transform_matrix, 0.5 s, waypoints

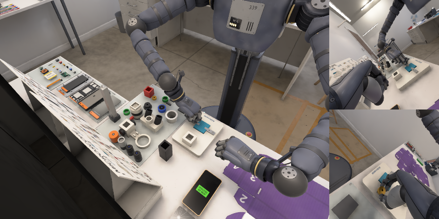R 440 -35 42, 0 0 -100, -17 99 0, 14, tips 13 34 123, 23 66 125, 5 61 124, -10 43 55, -22 42 51. L 573 167 145, -11 -49 -87, 18 85 -50, 0, tips 21 -44 80, 18 -47 124, 6 -44 74, -10 -40 66, -22 -39 60. Base. Camera 942 232 754, -50 -42 -75, -59 80 -5
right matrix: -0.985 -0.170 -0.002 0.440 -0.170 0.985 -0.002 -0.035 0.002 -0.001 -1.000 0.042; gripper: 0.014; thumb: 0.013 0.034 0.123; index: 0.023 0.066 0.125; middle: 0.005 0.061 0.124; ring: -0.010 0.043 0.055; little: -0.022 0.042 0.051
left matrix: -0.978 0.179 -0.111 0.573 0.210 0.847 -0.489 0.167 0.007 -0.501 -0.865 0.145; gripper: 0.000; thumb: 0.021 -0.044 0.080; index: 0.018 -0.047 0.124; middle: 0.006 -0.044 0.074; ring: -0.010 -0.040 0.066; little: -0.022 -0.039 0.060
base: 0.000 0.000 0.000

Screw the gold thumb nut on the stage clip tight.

right matrix: -0.986 -0.164 -0.002 0.436 -0.164 0.986 0.001 -0.034 0.002 0.001 -1.000 0.041; gripper: 0.001; thumb: 0.016 0.038 0.121; index: 0.023 0.063 0.125; middle: 0.005 0.060 0.123; little: -0.021 0.041 0.051
left matrix: -0.978 0.180 -0.109 0.571 0.210 0.847 -0.489 0.167 0.004 -0.501 -0.866 0.147; thumb: 0.022 -0.045 0.081; index: 0.017 -0.048 0.125; middle: 0.006 -0.043 0.074
